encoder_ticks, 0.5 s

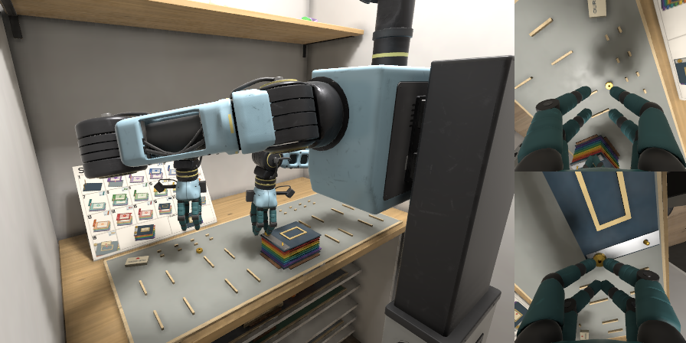R joints 51 6 -80 97 -129 94 104, 346 82 96, 3 8 -100, -94 34 0, 9, tips 18 -13 130, 19 12 129, -19 7 131, -19 -5 131. L joints 75 58 -91 105 -101 79 18, 456 253 127, 0 0 -100, 87 -49 0, 24, tips 18 20 131, 19 -20 131, -19 -20 131, -19 20 131. Torso joints 747. Base. Camera -256 520 501, 78 -55 -29, -58 -81 -1
2633,2113,1140,3154,580,3122,3235,9,18,-13,130,19,12,129,-19,7,131,-19,-5,131,2901,2710,1017,3240,896,2946,2254,24,18,20,131,19,-20,131,-19,-20,131,-19,20,131,747,0,0,2048

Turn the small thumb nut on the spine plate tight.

2597,2106,1171,3150,528,3150,3410,0,19,-7,128,19,2,126,-19,-9,124,-19,10,124,2902,2709,1017,3238,896,2947,2253,24,18,20,131,19,-20,131,-19,-20,131,-19,20,132,746,0,0,2048
